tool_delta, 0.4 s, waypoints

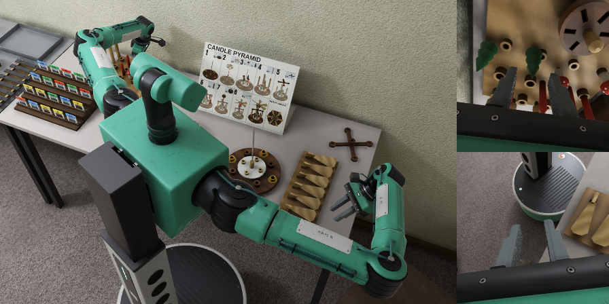R 342 1284 800, -68 72 -15, -21 0 98, 30. L -427 1386 1701, -25 97 6, -26 -1 -96, 42. Base. Camera 1473, -1 77 64, 100 1 0

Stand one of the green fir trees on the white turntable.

R500500500 L510499540500500500500 B500500500
